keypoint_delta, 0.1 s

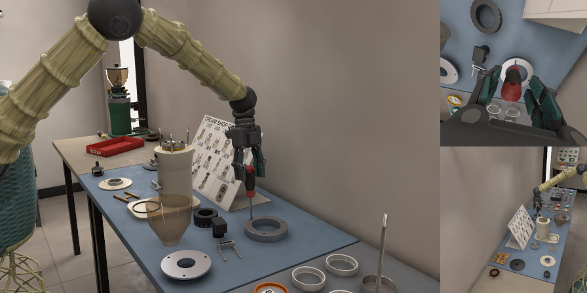R 88 414 1174, 9 98 -18, 89 0 45, 56. Base. Camera 594, 0 27 96, 100 1 0

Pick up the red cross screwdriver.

R509493485486505527486505527 B500500500
